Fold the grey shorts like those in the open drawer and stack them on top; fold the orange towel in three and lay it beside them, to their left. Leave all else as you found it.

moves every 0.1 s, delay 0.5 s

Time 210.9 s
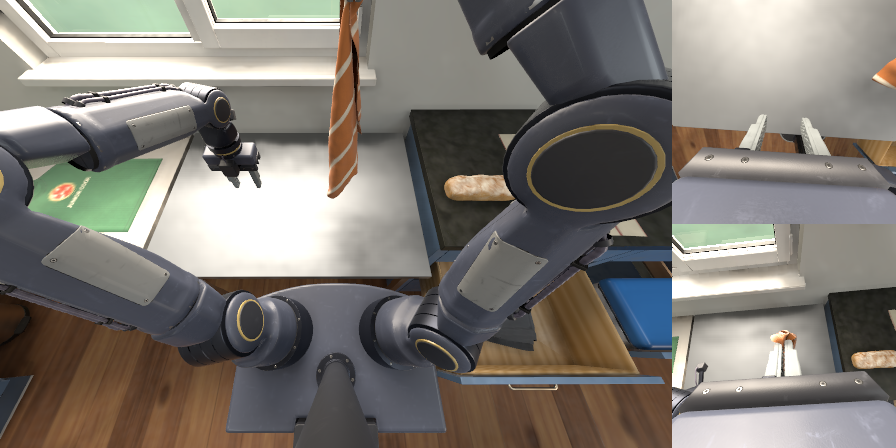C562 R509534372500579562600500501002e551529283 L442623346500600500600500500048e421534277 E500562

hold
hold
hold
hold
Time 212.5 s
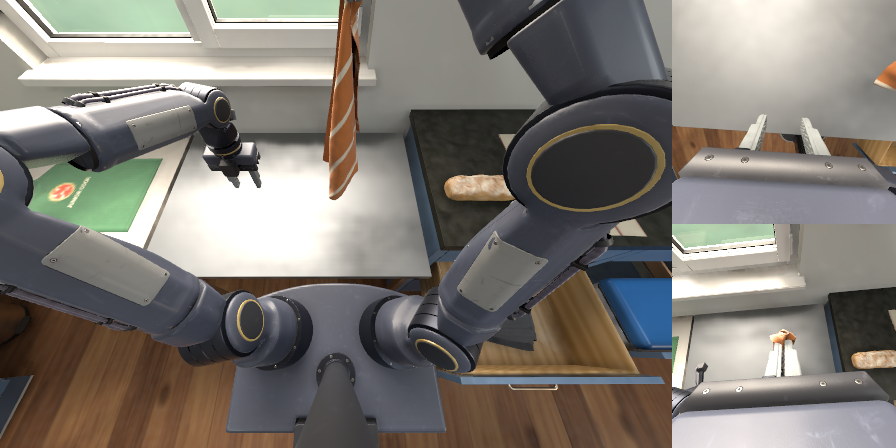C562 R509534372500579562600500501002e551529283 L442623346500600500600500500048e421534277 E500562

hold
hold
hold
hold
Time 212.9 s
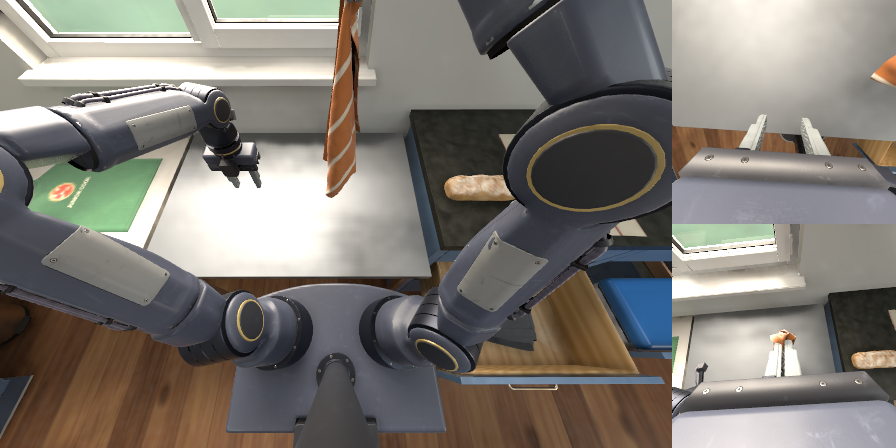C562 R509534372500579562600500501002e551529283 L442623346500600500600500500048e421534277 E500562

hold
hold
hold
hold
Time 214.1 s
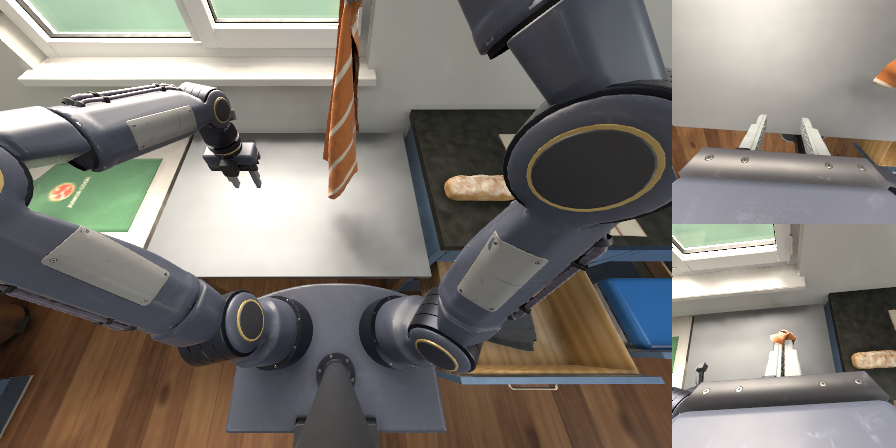C562 R509534372500579562600500501002e551529283 L442623346500600500600500500048e421534277 E500562

hold
hold
hold
hold
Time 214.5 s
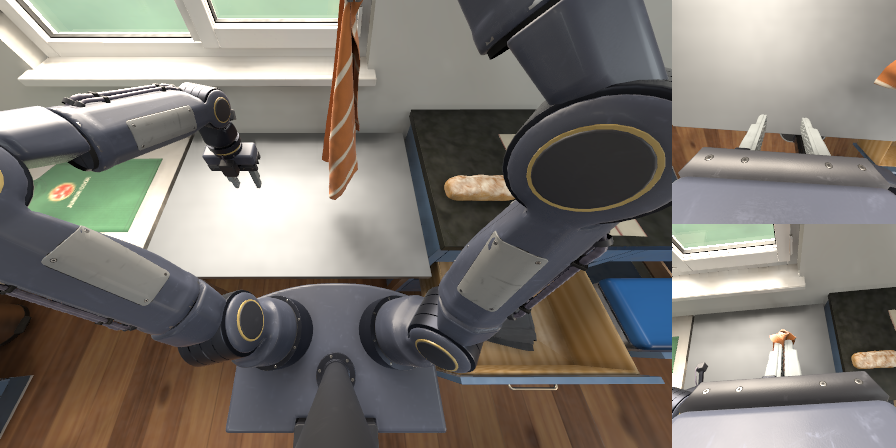C562 R509534372500579562600500501002e551529283 L442623346500600500600500500048e421534277 E500562

hold
hold
hold
hold
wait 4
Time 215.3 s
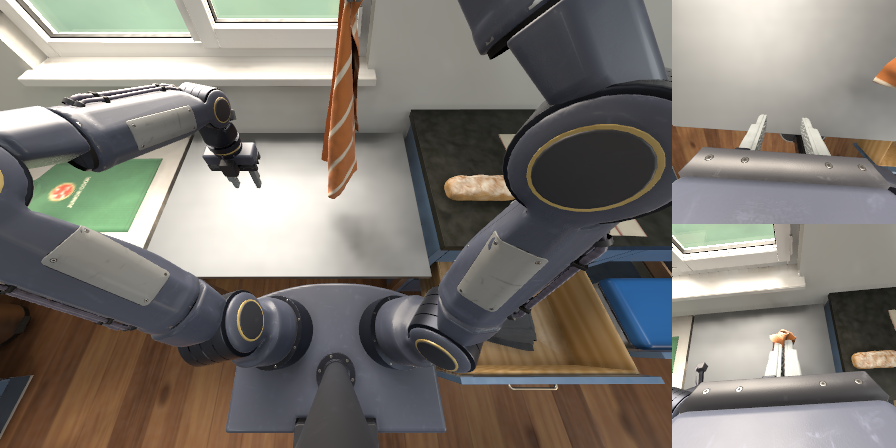C562 R509534372500579562600500501002e551529283 L442623346500600500600500500048e421534277 E500562

hold
hold
hold
hold
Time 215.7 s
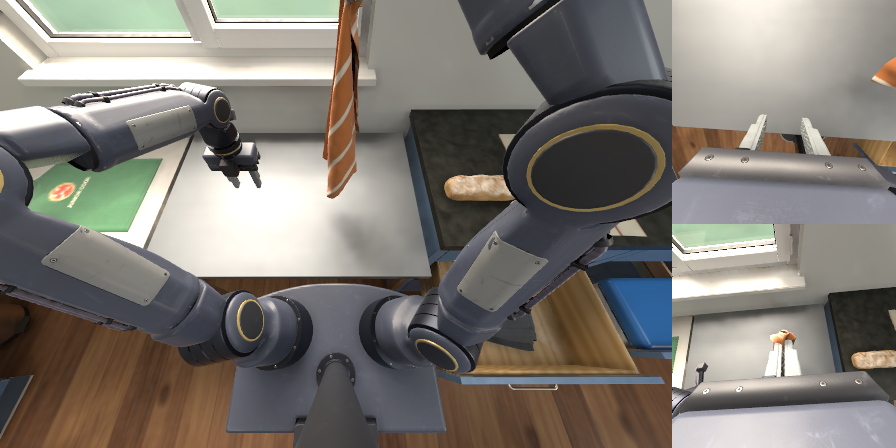C562 R509534372500579562600500501002e551529283 L442623346500600500600500500048e421534277 E500562

hold
R500501499499503502500 L509497499505502499500
R500503499499507505500 L517495500510504497500
R499504499499508506500 L520494500512505497500
R499504499499508506500 L520494501511506497497
R499505499499508506500 L520494501511506496500
R499504499499508505500 L520494501511506496500
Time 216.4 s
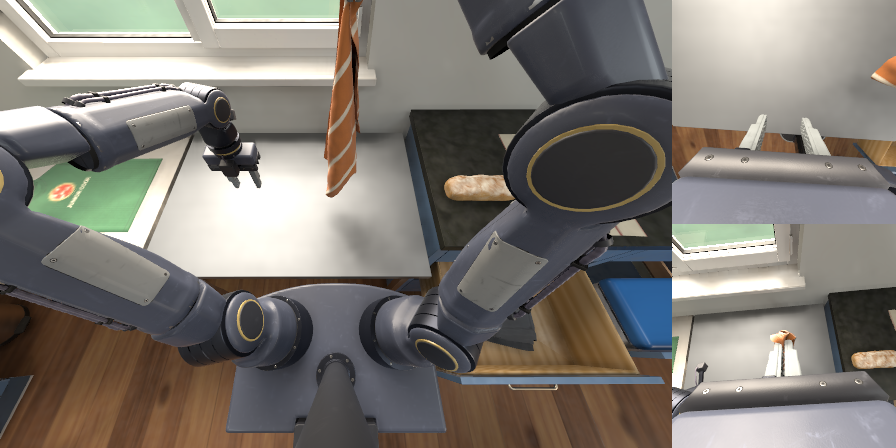C562 R509534372500579562600500501002e551529283 L442623346500600500600500500048e421534277 E500562

R499504499499508505500 L521493500512505496500
R499504499499508506500 L520493500512505496500
R500504499499509506500 L521493500512506496497
R500504499499509506500 L521493500511506497495
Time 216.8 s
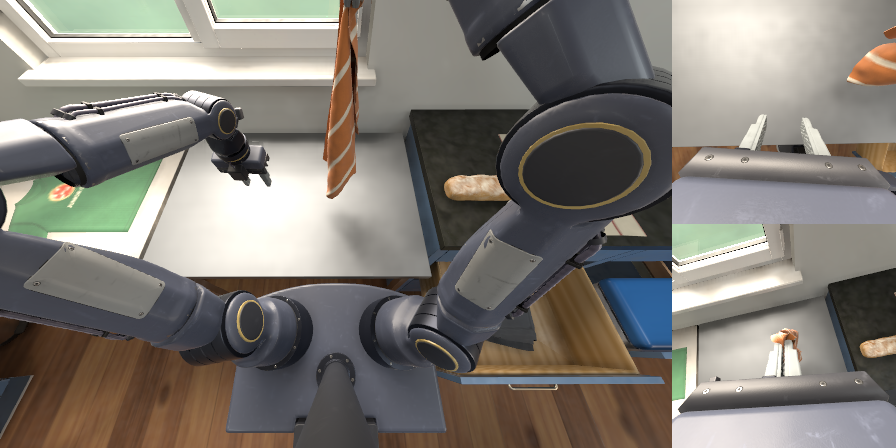C562 R509537372500580560599508488002e550529284 L451621347506598517600496492048e422532271 E500562

R499504499498508506500 L521493500511506497500
R499505499498508505500 L520493500512506496500
R499504499499508505500 L520493500511505496500
R498504499499508505500 L520493500511505496497
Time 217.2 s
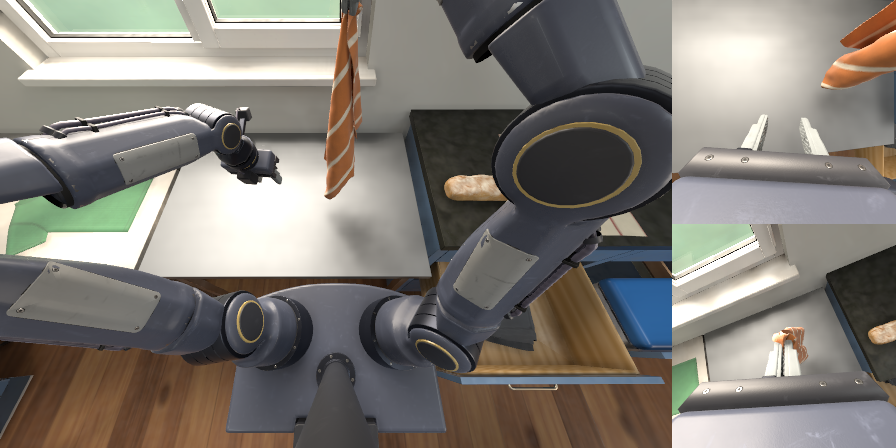C562 R508539372501581558596516476002e549530284 L459619348513594533598492483042e423531264 E500562

R499504499499508506500 L521492499512506496500
R499504499499508506500 L520492499512506496500
R499504498499508506500 L520492500511505497500
R499504499499508505500 L520493500511505497497
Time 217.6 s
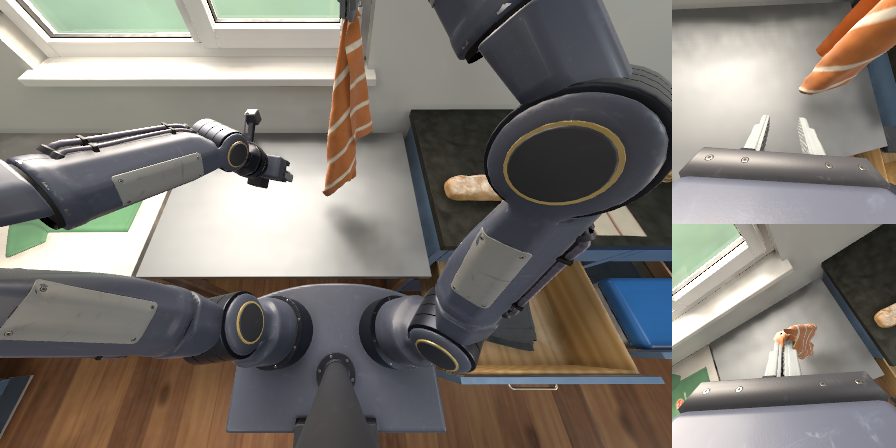C562 R507541372501583556591522465002e548530285 L467616348520587545596491474040e423530259 E500562

R499504499499508505500 L520493500511506496500
R499504499499508505500 L519492499511506496500
R499503499499506504500 L515494499509504498500
R500502499499504503500 L511496499506503498500
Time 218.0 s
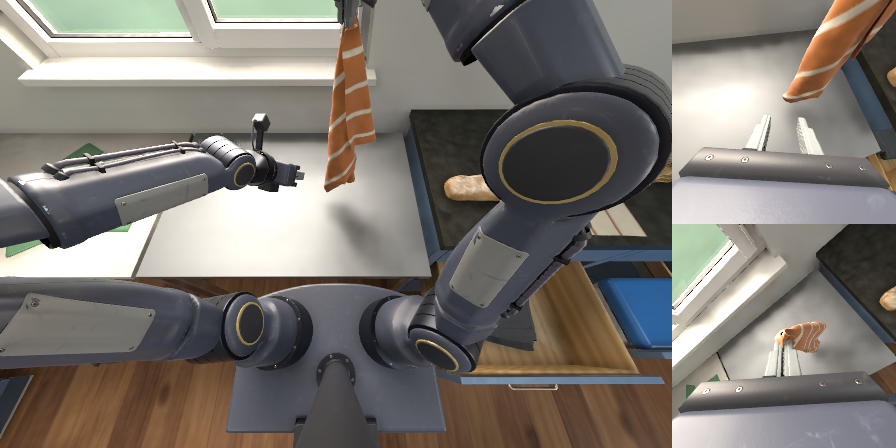C562 R506543372501584554583529453002e548530285 L476613349530576558593492464037e424530256 E500562

R500501499500503503500 L509496499505502498500
R500501499500503502500 L508497499505502499500
R500501498500503502500 L509497498505502499497
R500502499499504503500 L508497499505502498500
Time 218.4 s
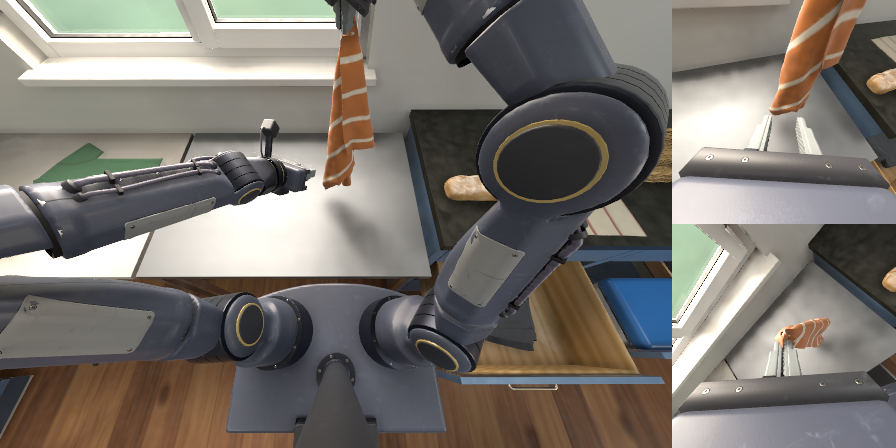C562 R506545373501585553576534444002e547530285 L483610349537565566590493456034e424530256 E500562

R500502499499504503500 L509496499506502498500
R500501499499504503500 L510496499506503498500
R499501499500504503500 L511495499506503498500
R499502499500505503500 L514494499508504497500
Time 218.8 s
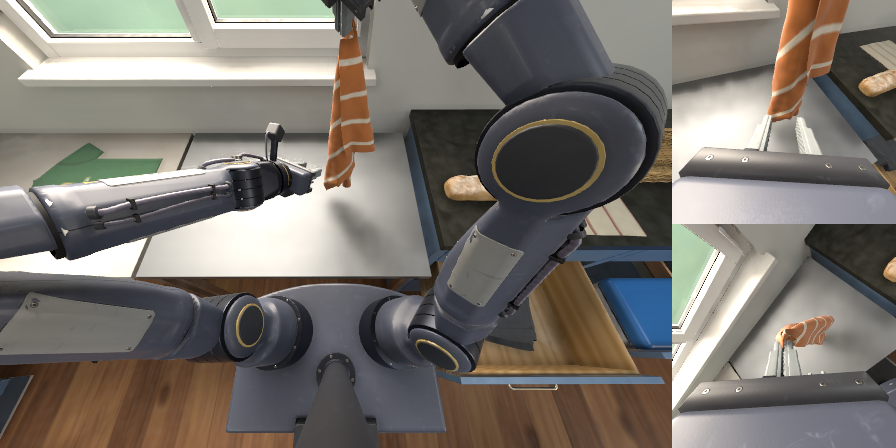C562 R505546373501585552571536439002e547530286 L488609349541559569587496452034e424530257 E500562

R499504498499507504500 L518492498510505496500
R499503499499505504500 L515494498507504497500e494504514
Le495503508
L501498499501500500500
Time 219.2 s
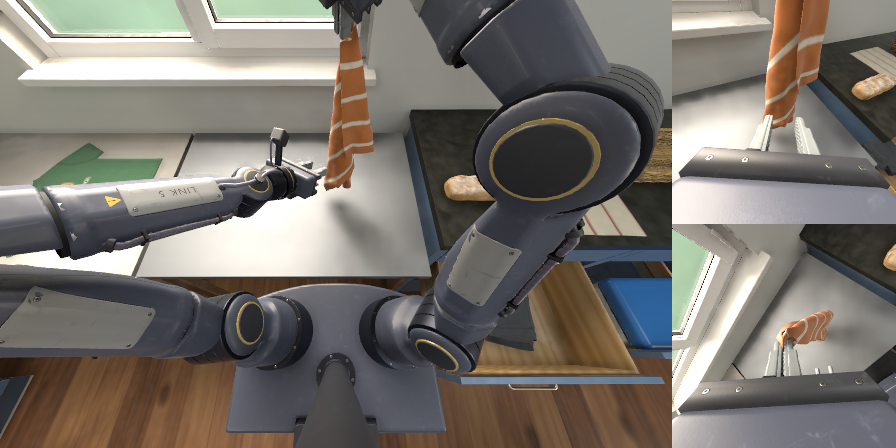C562 R505547373500586551565539435002e547530286 L491608349546552572585497448031e423530259 E500562

hold
R501499498
hold
hold
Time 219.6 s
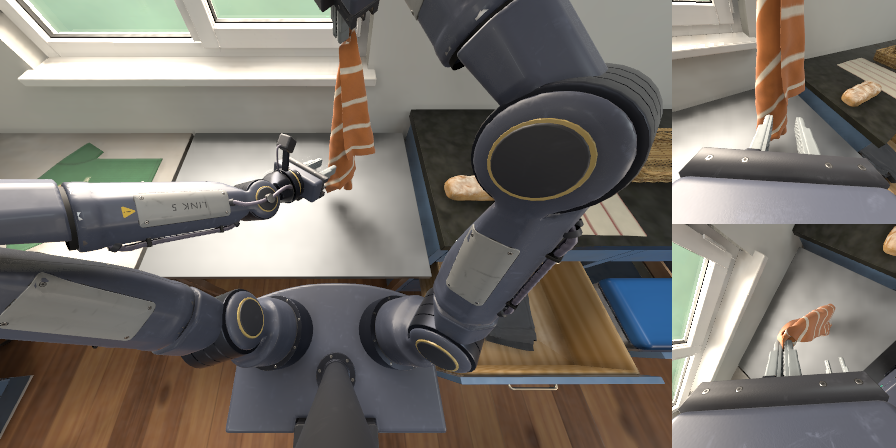C562 R504548373499587550558541430002e546530286 L497605349551543574582500443031e422531264 E500562

hold
hold
hold
hold
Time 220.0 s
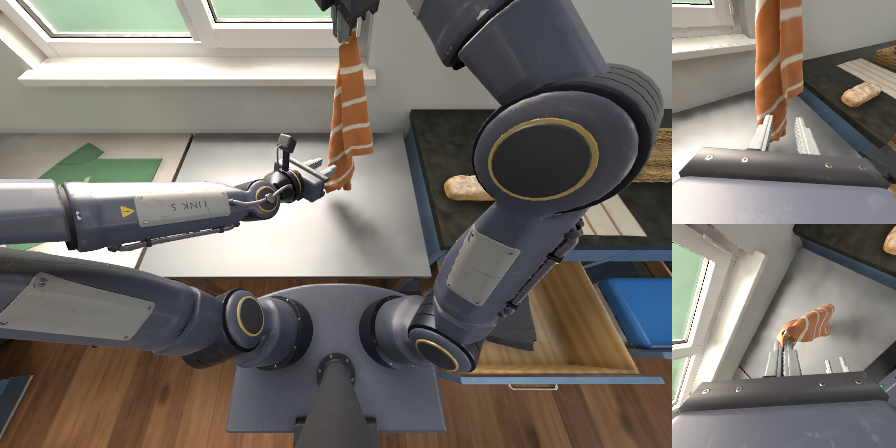C562 R504548373499587550558541430002e547530286 L497605349551542575582500443031e422531264 E500562

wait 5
L505504503500503500497e487508519
L507504507501506499500e474516532
L506503510502507498500e471520532
L509503509502510498500e471524533
L512505511502512498497e468533539
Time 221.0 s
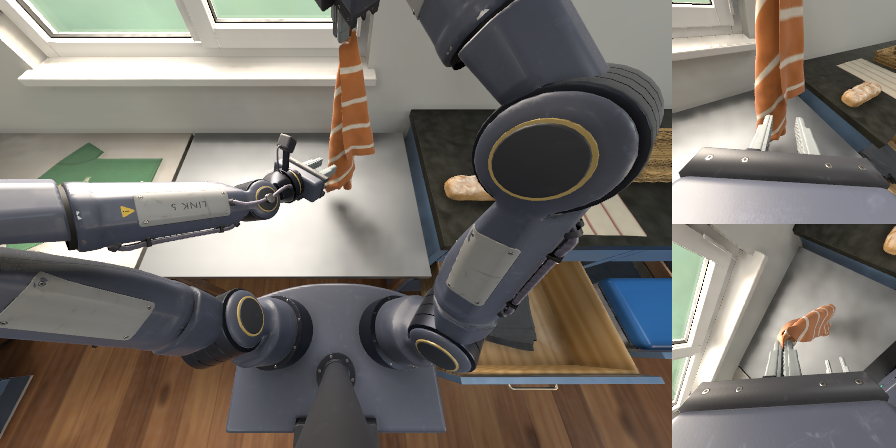C562 R504548373499587550558541430002e547530286 L497605349551542575582500443031e422531264 E500562

L512506513502512498500e467540541
L511507514502512498500e472541538
L512507514503513497500e478540534
L513507513503513497500e484539531
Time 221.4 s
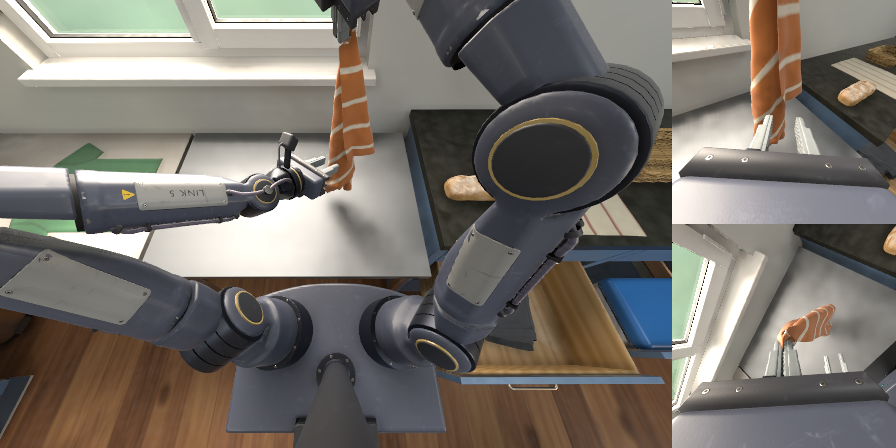C562 R504548373499587550558541430002e547530286 L499607352557541571578500438029e414537274 E500562

L509505509502509498500e491527521
L504502503e496511509
L501500499500501500500e499502502
hold
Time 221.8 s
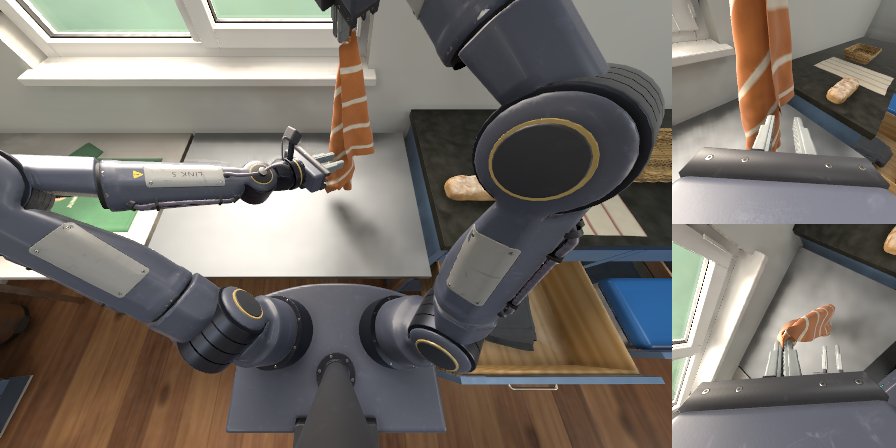C562 R504548373499587550558541430002e547530286 L504609357570537561566500425026e401552290 E500562

hold
hold
hold
L505501502
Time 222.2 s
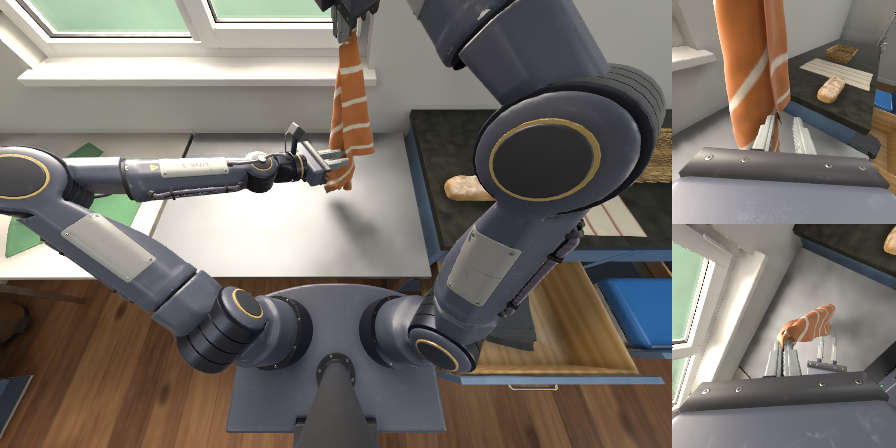C562 R504548373499587550558541430002e547530285 L507612362578534552556500417026e396563299 E500562

L509503504
L511504505
L511503505
L510503505e507506513
L510503505e506508512
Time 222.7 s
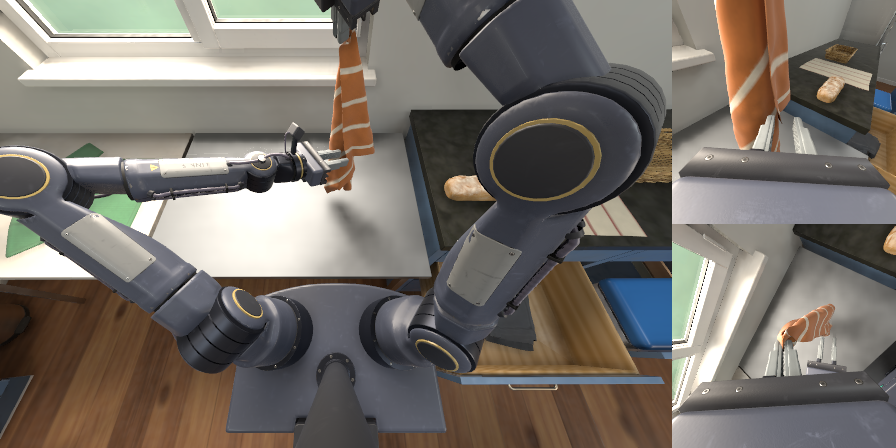C562 R504548373499587550558541430002e547530286 L507612362578534552555500417026e396563299 E500562

L510504505e506507512
L510504505e507506512
L506502502500500501500e504504507
L503500499e501502503
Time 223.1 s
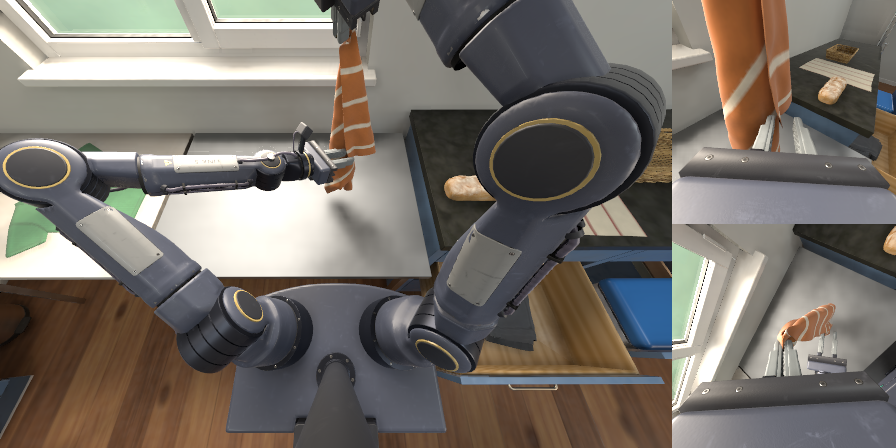C562 R504548373499587550558541430002e547530286 L512614365578534552555500417026e399565304 E500562

hold
L500499499
hold
hold
